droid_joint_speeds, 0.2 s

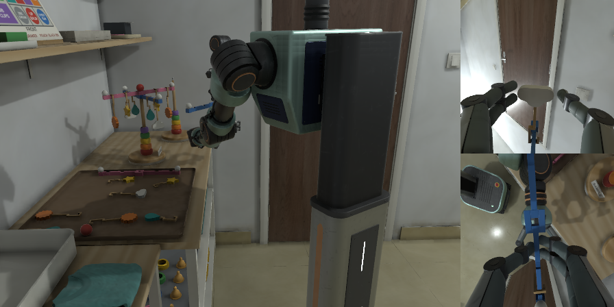R joints 69 -20 47 -6 -115 -7, 653 -35 1100, 1 4 -100, 92 40 3, 2, tips 0 -10 145, 12 8 147, -12 9 146. L joints 42 -12 33 91 -58 162, 686 -106 980, 39 -92 1, 92 39 0, 63, tips 0 41 146, 12 -39 147, -12 -40 147. Torso joints 756. Base. Camera -687 703 1390, 82 -48 -33, -51 -86 -2

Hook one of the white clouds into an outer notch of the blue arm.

[0.00, 0.00, 0.00, 0.00, 0.00, 0.00, 1.00, 0.000, 0.000, 0.000, 0.000, 0.000, 0.000, 0.000, 0.000, 0.000, -0.04, 0.01, 0.07, -0.02, -0.01, 0.04, 0.52, 0.000, -0.023, 0.000, 0.000, 0.023, 0.000, 0.000, 0.021, 0.000, 0.000, 0.000, 0.000, 0.00]
